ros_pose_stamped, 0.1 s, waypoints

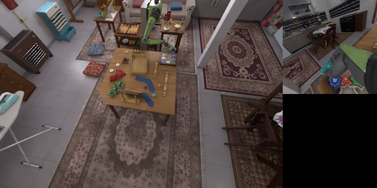R 448 -262 166, 59 49 -65, 64 -77 0, 14, tips 16 26 124, 16 65 125, 6 45 62, -10 44 56. Base. Camera 434 -1903 1482, -17 46 -87, 96 29 -3
pose: {position: {x: 0.4484, y: -0.2621, z: 0.1655}, orientation: {x: -0.854, y: -0.307, z: -0.396, w: 0.142}}
gripper: {position: 0.0140}
thumb: {thumb_x: 0.0159, thumb_y: 0.0262, thumb_z: 0.1238}
index: {index_x: 0.0158, index_y: 0.0649, index_z: 0.1250}
middle: {middle_x: 0.0062, middle_y: 0.0454, middle_z: 0.0625}
ring: {ring_x: -0.0098, ring_y: 0.0435, ring_z: 0.0559}
base: {forward: 0.0000, left: 0.0000, turn_left: 0.000}

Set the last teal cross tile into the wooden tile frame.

pose: {position: {x: 0.4484, y: -0.2615, z: 0.1309}, orientation: {x: -0.854, y: -0.304, z: -0.397, w: 0.143}}
gripper: {position: 0.0001}
thumb: {thumb_x: 0.0176, thumb_y: 0.0413, thumb_z: 0.1197}
index: {index_x: 0.0181, index_y: 0.0494, index_z: 0.1199}
middle: {middle_x: 0.0062, middle_y: 0.0445, middle_z: 0.0634}
ring: {ring_x: -0.0098, ring_y: 0.0427, ring_z: 0.0566}
base: {forward: -0.0001, left: 0.0000, turn_left: 0.000}
